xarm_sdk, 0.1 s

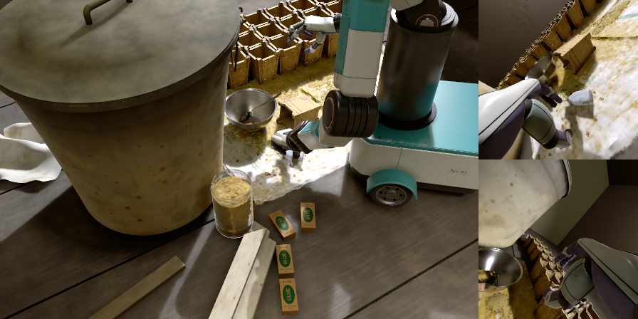R 337 -230 253, 57 5 -82, 82 6 57, 56, tips 15 12 122, 23 83 123, 7 83 123, -9 32 78, -18 32 70. L 318 110 71, 9 -2 -100, -54 84 -6, 55, tips 15 -12 122, 24 -82 123, 7 -82 123, -8 -32 78, -18 -32 71. Camera 183 1193 1204, 18 -67 -72, -98 -22 -4
right.set_servo_cartesian([337.4, -230.0, 252.6, 145.1, -0.3, 94.7])
right.set_gripper_position(512)
right.move_thumb(14.8, 11.9, 122.0)
right.move_index(23.4, 83.2, 123.3)
right.move_middle(6.8, 82.7, 122.6)
right.move_ring(-8.6, 31.5, 78.4)
right.move_little(-18.3, 32.1, 70.4)
left.set_servo_cartesian([318.4, 109.7, 71.1, -176.5, 3.8, -146.9])
left.set_gripper_position(502)
left.move_thumb(15.4, -11.9, 122.2)
left.move_index(23.9, -81.7, 122.8)
left.move_middle(6.6, -82.0, 122.8)
left.move_ring(-8.4, -31.9, 78.2)
left.move_little(-18.2, -32.0, 70.7)

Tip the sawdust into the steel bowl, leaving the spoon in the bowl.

right.set_gripper_position(516)
right.move_thumb(15.1, 11.1, 121.7)
right.move_middle(6.8, 82.8, 122.6)
right.move_ring(-8.5, 31.3, 77.6)
right.move_little(-18.1, 32.3, 70.6)
left.set_servo_cartesian([313.1, 94.5, 67.9, -176.6, 3.3, -155.9])
left.set_gripper_position(264)
left.move_thumb(15.9, -24.9, 119.6)
left.move_index(23.3, -77.1, 122.9)
left.move_middle(6.2, -75.5, 121.7)
left.move_ring(-8.4, -30.8, 75.6)
left.move_little(-17.3, -31.5, 68.6)
